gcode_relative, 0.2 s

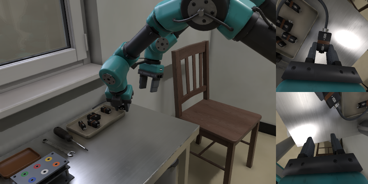R 667 75 917, 7 24 -97, 97 -24 1, 49. L 725 195 874, 11 -39 -91, -97 -25 -1, 31. Camera 267 917 1313, 43 -81 -41, -89 -46 -3

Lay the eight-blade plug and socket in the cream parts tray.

T1 G91 G1 X-17.8 Y-37.9 Z0.0 A-4.3 B1.6 C-6.8 S49.1
T2 G91 G1 X16.7 Y-11.1 Z-3.9 A1.9 B1.1 C14.1 S0.0
